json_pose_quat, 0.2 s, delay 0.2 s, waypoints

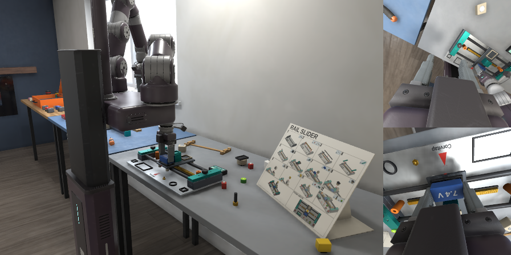R 229 43 84, -3 0 -100, 0 100 0, 63. L 302 352 356, 0 0 -100, 34 -94 0, 56. Base. Camera -498 -1096 567, 59 77 -24, 79 -61 -1
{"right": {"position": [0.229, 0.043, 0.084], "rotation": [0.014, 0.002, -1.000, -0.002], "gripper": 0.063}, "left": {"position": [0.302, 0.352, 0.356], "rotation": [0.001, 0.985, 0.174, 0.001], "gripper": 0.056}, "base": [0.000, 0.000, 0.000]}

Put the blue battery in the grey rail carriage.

{"right": {"position": [0.229, 0.043, 0.081], "rotation": [0.009, 0.003, -1.000, -0.003], "gripper": 0.053}, "left": {"rotation": [-0.001, 0.985, 0.172, 0.003]}}
